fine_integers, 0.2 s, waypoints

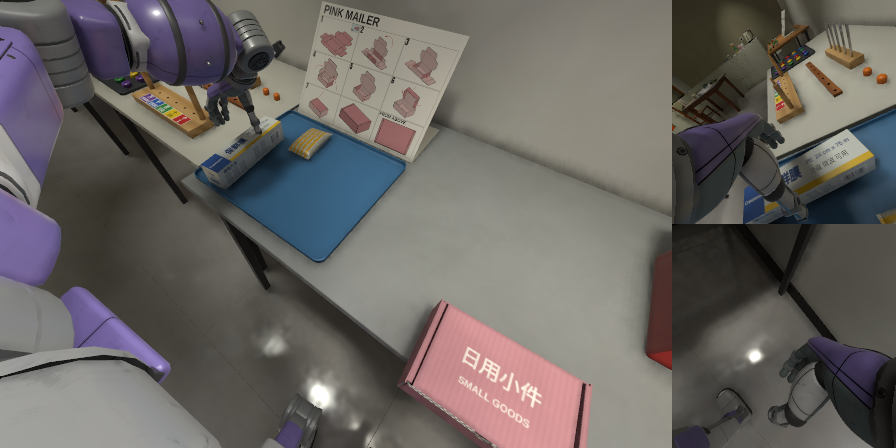R 28 -304 437, -10 60 -80, 13 -78 -61, 45, tips 15 17 124, 21 77 125, 4 77 125, -13 77 122. L 533 544 875, 0 0 -100, 6 -100 0, 90, tips 15 6 125, 21 -99 125, 4 -99 125, -12 -100 121. Base. Head 32 54. Camera 162 38 1256, 50 30 -81, 52 -85 0
2801,-30383,43688,-24832,-2106,734,4513,1522,1672,12422,2118,7689,12499,422,7680,12525,-1256,7726,12153,53313,54405,87468,31396,1003,65,9029,1488,593,12467,2090,-9948,12512,399,-9924,12530,-1232,-9993,12143,0,0,0,5512,9495

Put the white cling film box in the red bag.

2803,-30377,43693,-24831,-2106,733,4507,1528,1676,12423,2115,7690,12497,425,7648,12512,-1253,7716,12152,53313,54405,85268,31400,866,66,8095,1488,193,12467,2090,-9348,12512,399,-9424,12530,-1232,-9493,12143,-1,4,1,5508,9494
